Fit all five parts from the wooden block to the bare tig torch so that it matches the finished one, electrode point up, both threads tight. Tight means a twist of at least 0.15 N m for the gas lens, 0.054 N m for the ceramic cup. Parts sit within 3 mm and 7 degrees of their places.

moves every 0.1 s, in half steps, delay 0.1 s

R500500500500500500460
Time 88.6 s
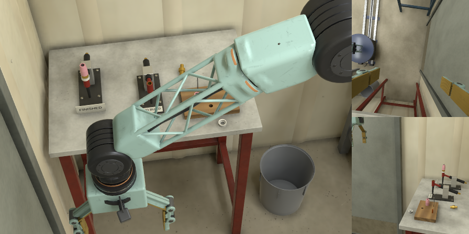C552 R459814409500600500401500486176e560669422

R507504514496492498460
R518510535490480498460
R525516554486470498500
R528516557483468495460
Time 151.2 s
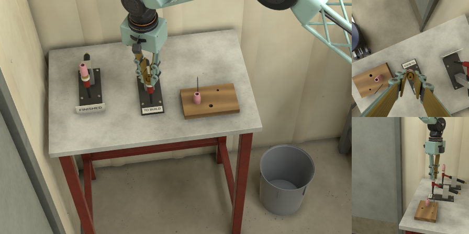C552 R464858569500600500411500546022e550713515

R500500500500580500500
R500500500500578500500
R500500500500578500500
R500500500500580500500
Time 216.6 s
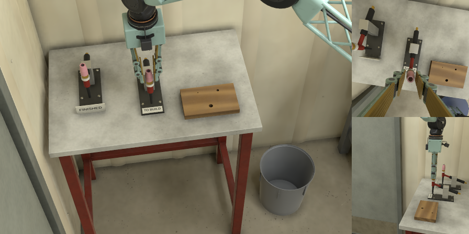C552 R464854569500600500597500524033e551712515

R500500500500420500500
R500500500500440500500
R500500500500472500500
hold
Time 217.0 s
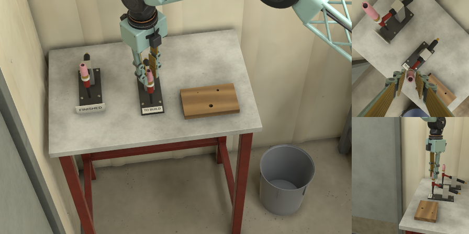C552 R464854569500600500570500571033e551712514

R500500500500500500500
R500500500500500500487
hold
hold
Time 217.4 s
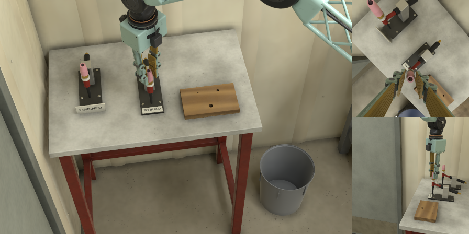C552 R464854569500600500568500574031e551712514

hold
hold
hold
R500500500500534500500
R500500500500568500500
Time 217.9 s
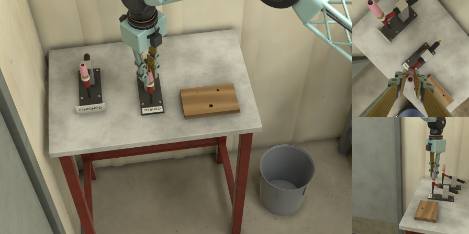C552 R464854569500600500570500572023e551712515

R500500500500580500500
R500500500500580500500
R500500500500580500500
R500500500500580500500
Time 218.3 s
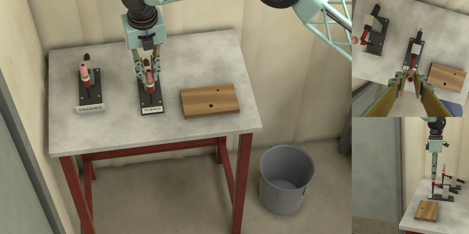C552 R464854569500600500598500519023e551712515

R500500500500580500500
R500500500500580500500
R500500500500580500500
R500500500500580500500
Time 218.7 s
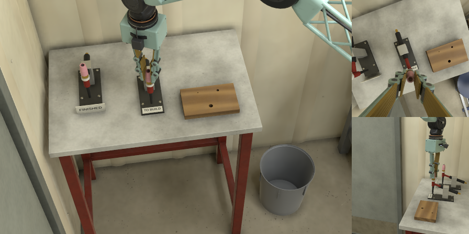C552 R464855569500600500592500460023e551712515

R500500500500580500500
R500500500500580500500
R500500500500580500500
R500500500500580500500
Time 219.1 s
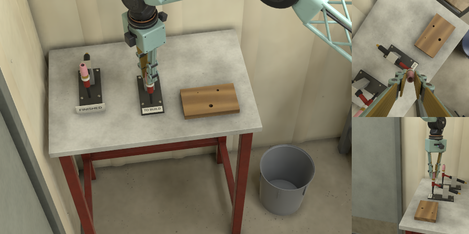C552 R464855569500600500552500414023e551712515

R498500499500580500500
R498500499500580500500
R500500500500580500500
R500500500502580501500
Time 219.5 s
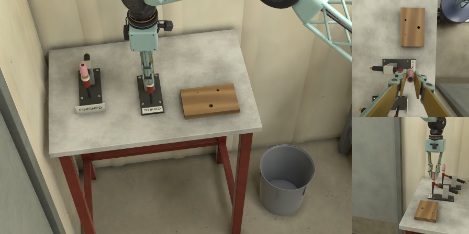C552 R464855569500600500493500400023e551712515

R500500500500580500500
R498500499500580500500
R500500500500580500500
R500500500500580500500
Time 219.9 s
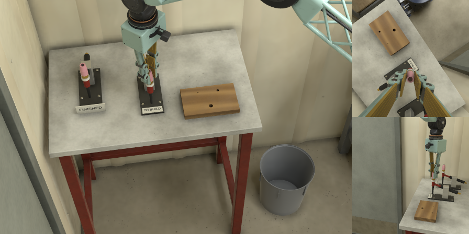C552 R464855568500600500437500422023e551712515

R499500502500580500500
R500500500500580500500
R500500500500580500500
R500500500500580500500
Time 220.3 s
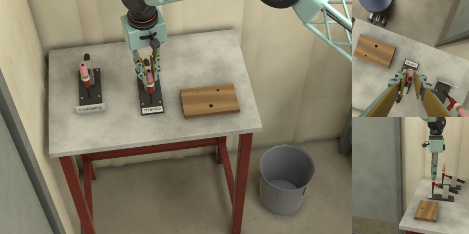C552 R464855568500600500404500472023e551712515

R500500500500582500500
R500500500500580500500
R500500500500580500500
R500500500500580500500
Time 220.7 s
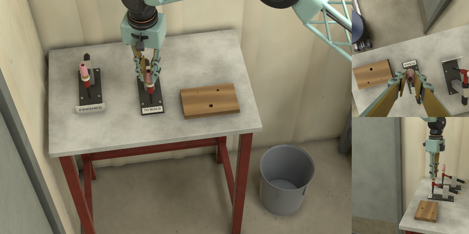C552 R464855568500600500405500532023e551712515

R500500500500580500500
R500500500500580500500
R500500500500582500500
R500500500500582500500
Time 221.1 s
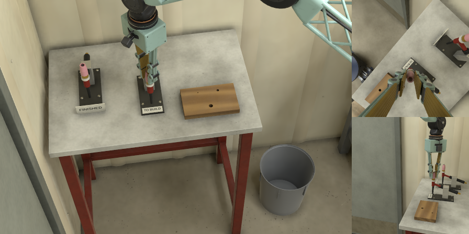C552 R464855568500600500440500580025e551712515

R500500500500578500500
R500500500500550500500
R500500500500518500500
hold
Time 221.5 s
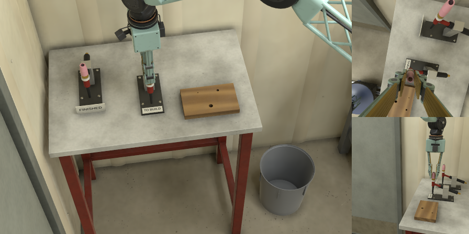C552 R464855569500600500481500598024e551712515

hold
R500500500500502500512
hold
hold
hold
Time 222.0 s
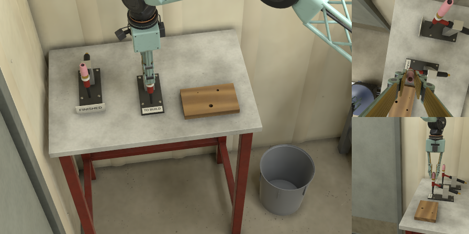C552 R464855569500600500482500598030e551712515

hold
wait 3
R500478500
R500456500
R500436500
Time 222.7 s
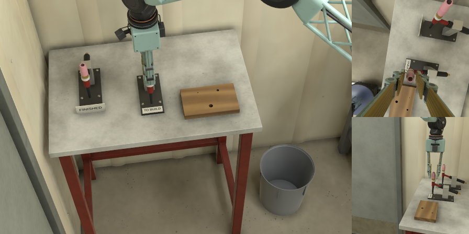C552 R464853569500600500482500598036e551711515

R501432498498500504534
R510442491496500516500
R523456486495502528500
R531466482493502534500
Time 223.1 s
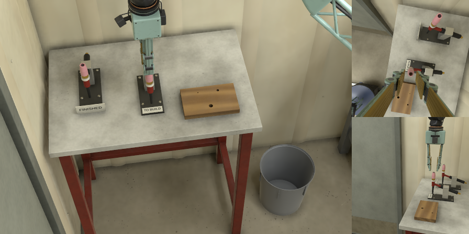C552 R464840568495600499482500598040e557700513

R534470480492502536500
R535474478492502536500
R536478480493502534500
R531486482492502529500
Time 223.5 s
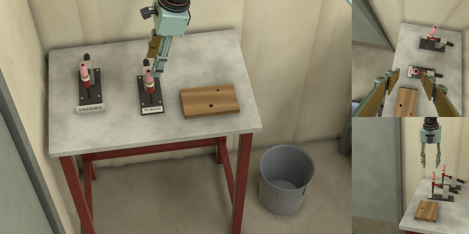C552 R471834563470595496484499599070e572681512

R529492486493502523500
R525494487493500521500
R516498492497500514500
hold
